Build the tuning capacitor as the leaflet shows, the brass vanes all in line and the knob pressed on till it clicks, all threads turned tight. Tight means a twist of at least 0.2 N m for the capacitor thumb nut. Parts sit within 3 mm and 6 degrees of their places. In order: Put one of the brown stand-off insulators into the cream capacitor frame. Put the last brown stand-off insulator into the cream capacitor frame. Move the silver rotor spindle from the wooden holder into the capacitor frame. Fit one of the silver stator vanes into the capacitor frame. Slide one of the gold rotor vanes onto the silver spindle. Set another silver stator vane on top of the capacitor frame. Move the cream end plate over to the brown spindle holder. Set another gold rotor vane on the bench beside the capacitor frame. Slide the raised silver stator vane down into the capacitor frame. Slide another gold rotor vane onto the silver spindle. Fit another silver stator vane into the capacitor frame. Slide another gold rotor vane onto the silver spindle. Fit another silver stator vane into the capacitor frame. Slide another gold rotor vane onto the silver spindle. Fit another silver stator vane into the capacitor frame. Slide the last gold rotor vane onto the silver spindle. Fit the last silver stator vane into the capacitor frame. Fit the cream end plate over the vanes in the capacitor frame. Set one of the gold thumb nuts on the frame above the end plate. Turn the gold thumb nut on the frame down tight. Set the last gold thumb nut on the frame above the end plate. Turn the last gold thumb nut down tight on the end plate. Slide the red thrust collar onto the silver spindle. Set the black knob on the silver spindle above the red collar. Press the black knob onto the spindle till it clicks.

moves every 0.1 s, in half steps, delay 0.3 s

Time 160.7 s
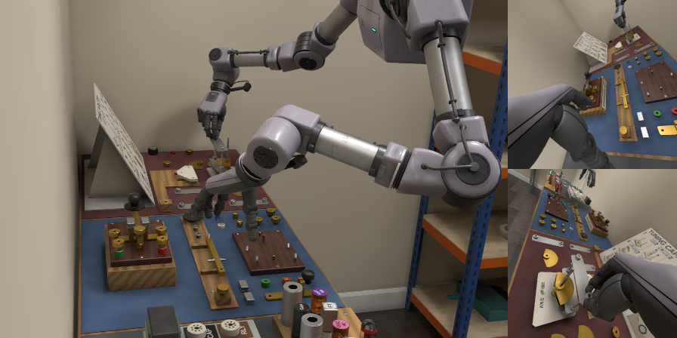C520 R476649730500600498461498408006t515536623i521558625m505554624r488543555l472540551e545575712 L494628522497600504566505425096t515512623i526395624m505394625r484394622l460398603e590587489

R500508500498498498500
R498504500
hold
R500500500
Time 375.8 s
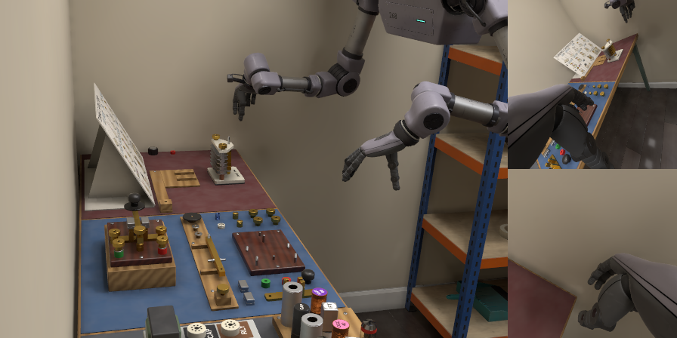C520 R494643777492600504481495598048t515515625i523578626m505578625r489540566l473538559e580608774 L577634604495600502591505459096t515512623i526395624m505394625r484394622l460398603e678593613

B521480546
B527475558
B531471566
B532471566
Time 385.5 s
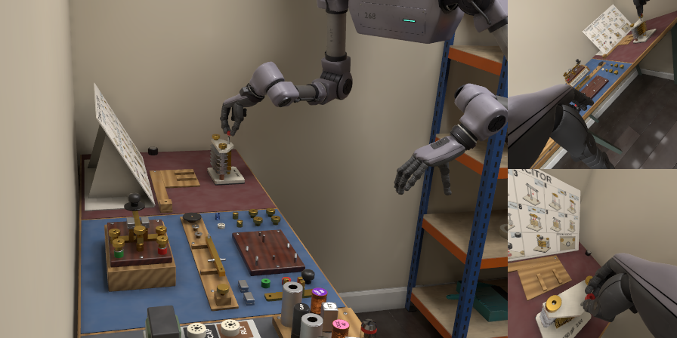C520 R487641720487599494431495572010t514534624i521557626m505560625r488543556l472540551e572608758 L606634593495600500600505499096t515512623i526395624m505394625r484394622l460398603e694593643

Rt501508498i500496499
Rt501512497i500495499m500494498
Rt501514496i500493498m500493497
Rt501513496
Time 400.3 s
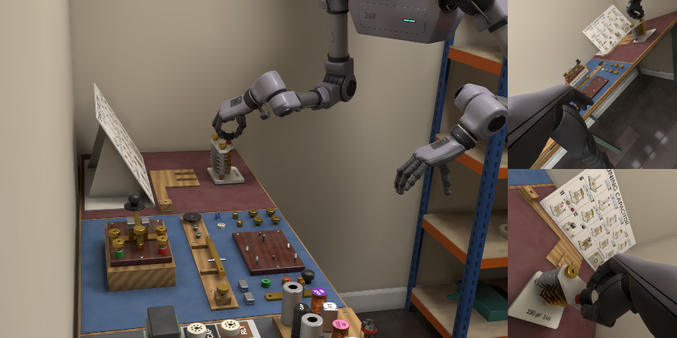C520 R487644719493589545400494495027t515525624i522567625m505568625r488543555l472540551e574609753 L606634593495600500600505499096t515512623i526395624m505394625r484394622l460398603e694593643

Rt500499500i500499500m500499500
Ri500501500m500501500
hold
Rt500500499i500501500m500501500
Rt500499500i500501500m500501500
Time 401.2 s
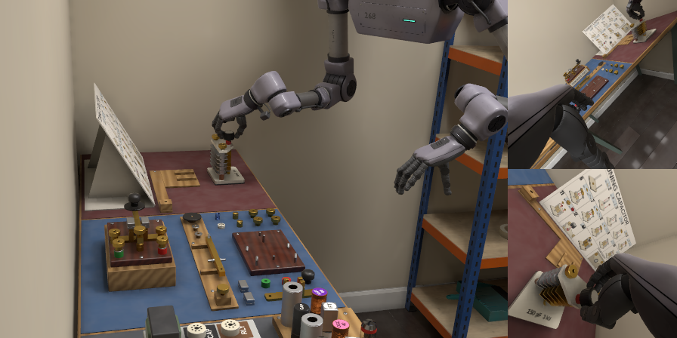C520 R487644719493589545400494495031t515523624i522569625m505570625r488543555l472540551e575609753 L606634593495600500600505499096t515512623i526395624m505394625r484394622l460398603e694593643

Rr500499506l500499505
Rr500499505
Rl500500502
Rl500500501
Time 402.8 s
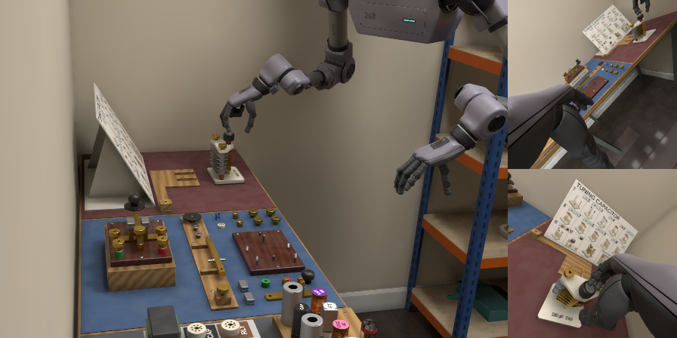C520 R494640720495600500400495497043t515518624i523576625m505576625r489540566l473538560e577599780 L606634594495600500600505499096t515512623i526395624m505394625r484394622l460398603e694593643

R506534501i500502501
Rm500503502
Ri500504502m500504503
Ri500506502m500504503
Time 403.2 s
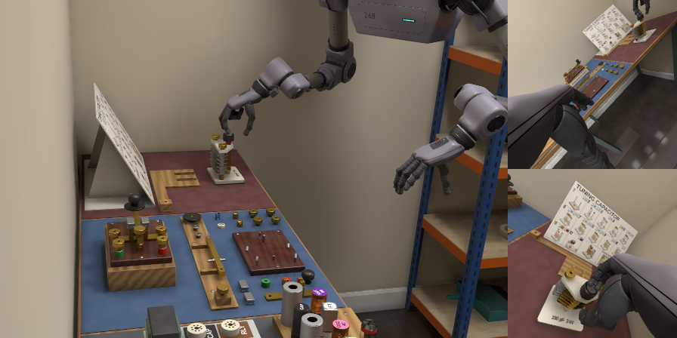C520 R493641720492600499400492497041t515518624i523573624m505574624r489540566l473538560e578599780 L605634594495600500600505499096t515512623i526395624m505394625r484394622l460398603e694593643

hold
Ri501507502m500505503
Ri501508502
R508520501m500506504
R504498502i501509502
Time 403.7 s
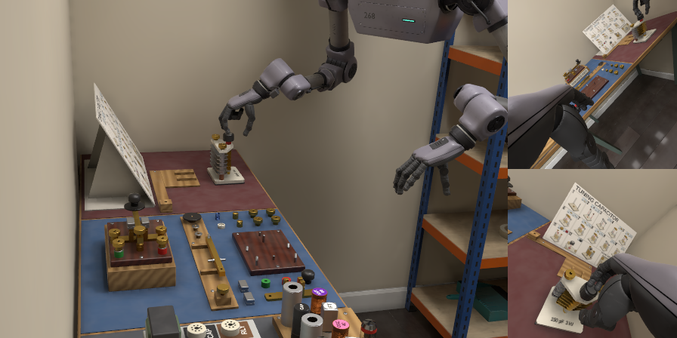C520 R492641720490600499401490497040t515518624i523573624m505574624r489540566l473538560e579599780 L605634594495600500600505499096t515512623i526395624m505394625r484394622l460398603e694593643

R488492501
R460496499i500501500
R456512498i500496499
R476530498i500495499m500498498
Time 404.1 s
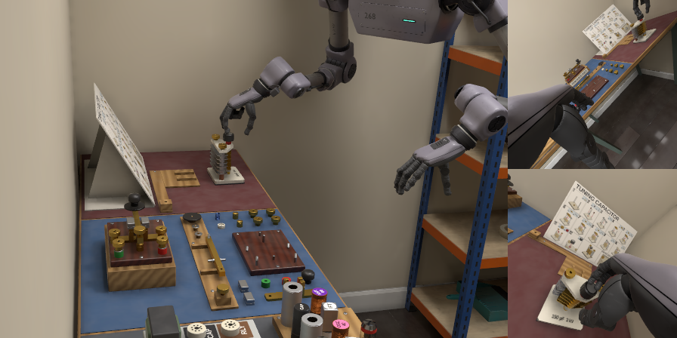C520 R493640720493600499400493497046t515518624i523580626m505577627r489540566l473538560e578599780 L606634593495600500600505499096t515512623i526395624m505394625r484394622l460398603e694593643

R498532498m500497498
R504516500m500497498
hold
hold
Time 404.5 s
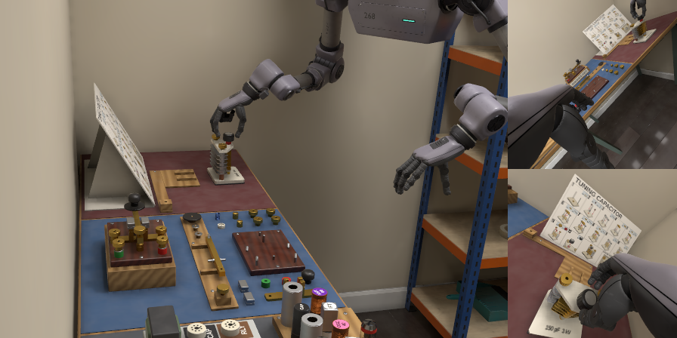C520 R486644720495600500400495497045t515518624i523577626m505578627r489540566l473538560e568599782 L605634593495600500600505499096t515512623i526395624m505394625r484394622l460398603e694593643

hold
Rt500501500i500498500m500498500
Rt500504500i499494500m500494500
Rt500508500
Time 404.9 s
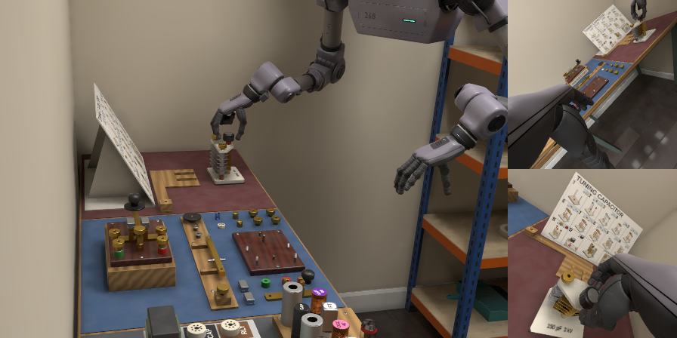C520 R487645720495600500400495497043t515518624i523576626m505576625r489540566l473538560e569599782 L606634593495600500600505499096t515512623i526395624m505394625r484394622l460398603e694593643

Rt500506500i499494500m500495500
Ri499494500m500495500
Rt501499500i500499500m500499500
Rt501505499i500497499m500498499l500500499
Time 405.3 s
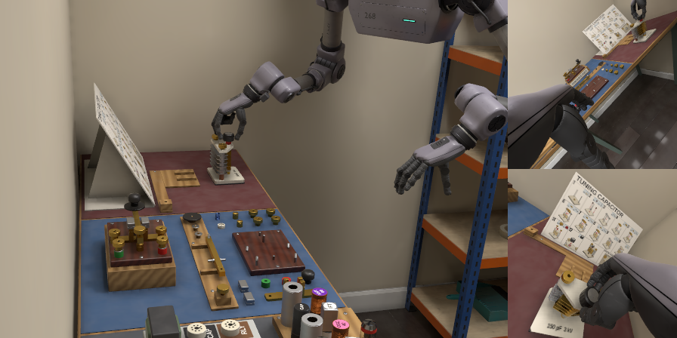C520 R487645720495600500400495497033t515523624i523571626m505571625r489540566l473538560e569599782 L606634593495600500600505499096t515512623i526395624m505394625r484394622l460398603e694593643

Rt501514497i500494498m500495498r500500497l500500497
Rt502521494i499490497m500491496
Rr500500497
Rt502520494i499489497m500490496r500500497l500500498
Rm500490497l500500498
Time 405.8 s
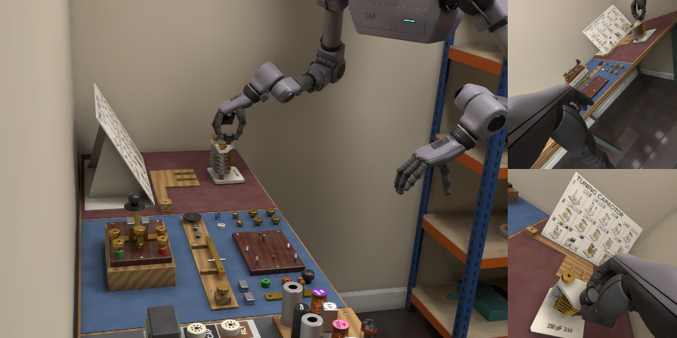C520 R487645720495600500400495497028t515525624i522568625m505568625r489540565l473538558e569599782 L606634593495600500600505499096t515512623i526395624m505394625r484394622l460398603e694593643

Rr500500497l500500498
Rr500501497l500500498
hold
Rr500501497l500501498
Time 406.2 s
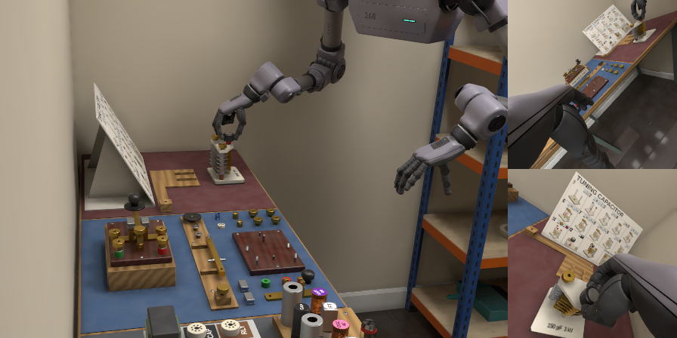C520 R487645720495600500400495497026t515526624i522567625m505568625r489540561l473538555e569599782 L606634593495600500600505499096t515512623i526395624m505394625r484394622l460398603e694593643

hold
hold
R498496500r500501499l500501498
R498492500
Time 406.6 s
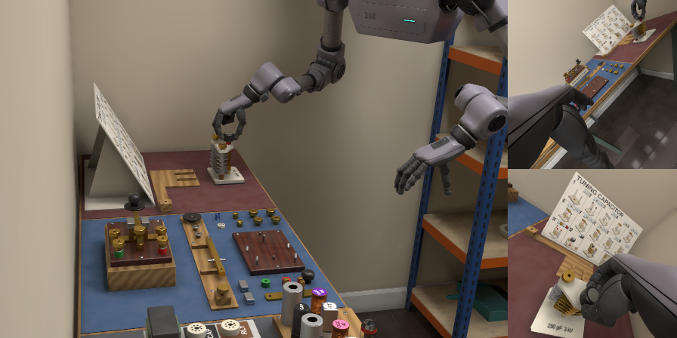C520 R487645720495600500400495497026t515526624i522567625m505567625r488541558l473538553e569599782 L606634593495600500600505499096t515512623i526395624m505394625r484394622l460398603e694593643

hold
hold
hold
hold
R500500500
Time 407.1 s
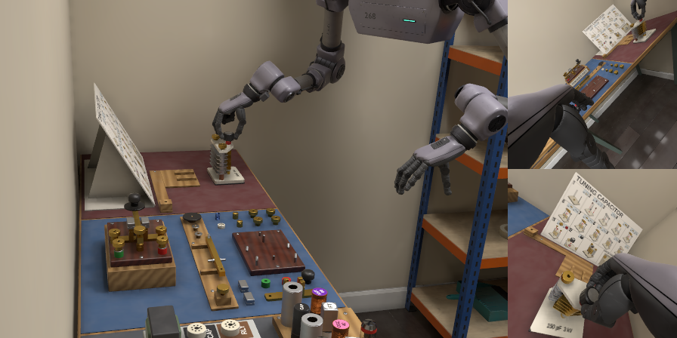C520 R487645720495600500400495497026t515526624i522567625m505567625r488542556l472539551e569599782 L606634593495600500600505499096t515512623i526395624m505394625r484394622l460398603e694593643

R500502500
R498502500
hold
hold
hold
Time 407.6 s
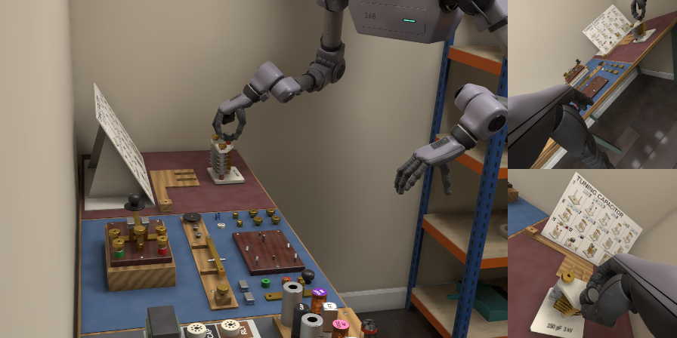C520 R487645720495600500400495497026t515526624i522567625m505567625r488542556l472539551e569599782 L606634593495600500600505499096t515512623i526395624m505394625r484394622l460398603e694593643

Rt501512497i500494499m500494498
R500498500t500502500i500499500m500499500
Rt500499500i500501500m500501500
R500498500
Rt500500499i500501500m500501500
Rt500499500i500501500m500501500
Rt500497500i500504500m500504500
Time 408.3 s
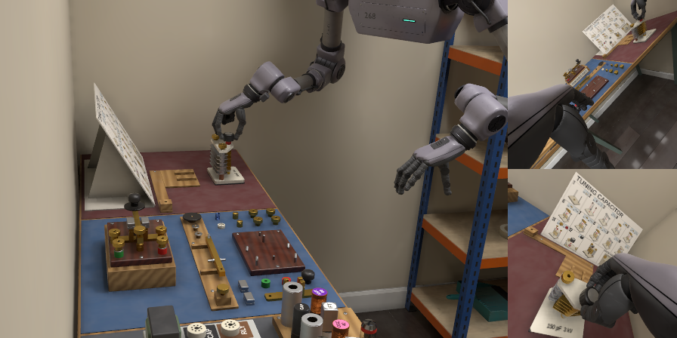C520 R487645720495600500400495497030t515524624i522569625m505569625r488542556l472539551e569599782 L606634593495600500600505499096t515512623i526395624m505394625r484394622l460398603e694593643

Rt500494500i501506500m500506500r500499504l500499503
Rm500506500r500499505l501498505
R500490500t500499500i500502500m500502500r500500506l500499507
R498464498t500498500i500503500m500503500r500499506l500499505
R493442485t500495501i501506500m500506500r500499505l500500504
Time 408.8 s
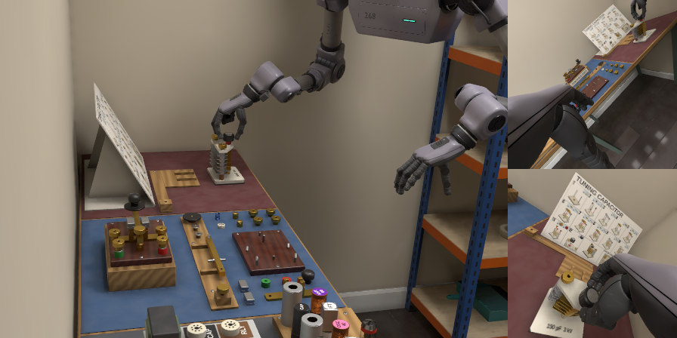C520 R487645720495600500400495497039t515520624i523573625m505573625r488542558l473539552e569599782 L606634593495600500600505499096t515512623i526395624m505394625r484394622l460398603e694593643

R480432457t500491500i501510500m500509500
R470434430t501489500i501511500m500511500
R461454413t501490500i501509500m500509500
R461472411
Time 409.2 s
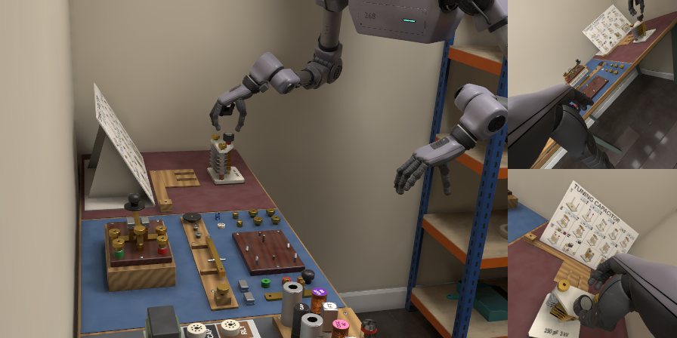C520 R485636718494600500400494497048t514515624i523578625m505579625r489540565l473537559e566600782 L606634594495600500600505499096t515512623i526395624m505394625r484394622l460398603e694593643

R468482426t500497500
R478488450
R488496477
hold
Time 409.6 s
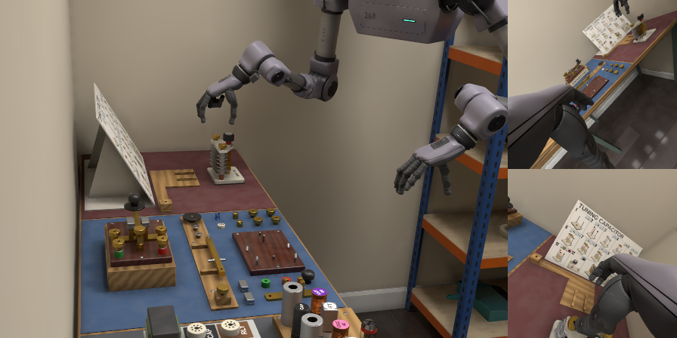C520 R477627699495600500400495497069t515504624i524589625m505589625r489540566l473538559e560609756 L606634593495600500600505499096t515512623i526395624m505394625r484394622l460398603e694593643

hold
hold
hold
hold
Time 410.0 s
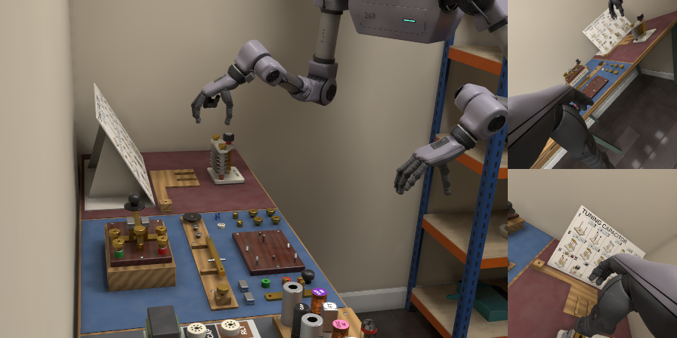C520 R475626695495600500400495497069t515505624i524589625m505589625r489540566l473538559e558611746 L606634593495600500600505499096t515512623i526395624m505394625r484394622l460398603e694593643

hold
hold
hold
hold
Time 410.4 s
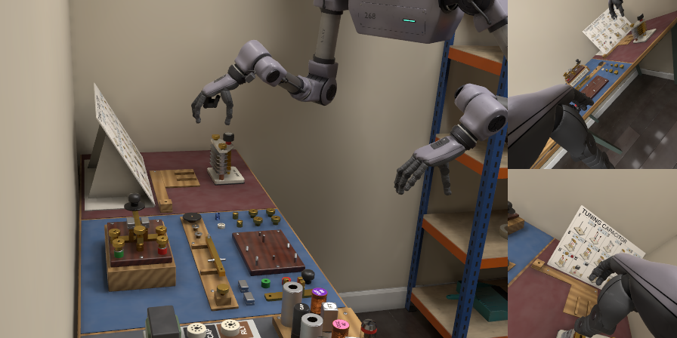C520 R475626695495600500400495497069t515505624i524589625m505589625r489540566l473538559e558611747 L606634593495600500600505499096t515512623i526395624m505394625r484394622l460398603e694593643

hold
hold
hold
hold
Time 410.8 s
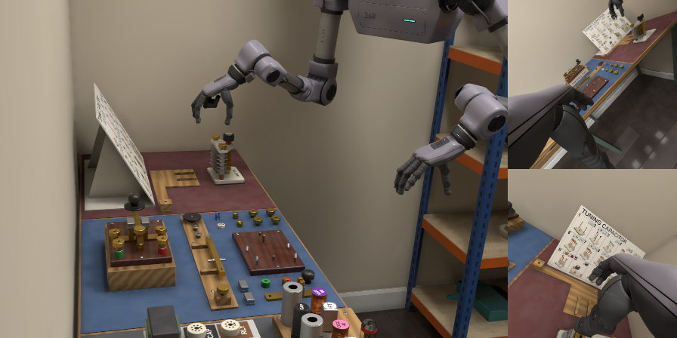C520 R475626695495600500400495497069t515505624i524589625m505589625r489540566l473538559e558611747 L606634593495600500600505499096t515512623i526395624m505394625r484394622l460398603e694593643

done
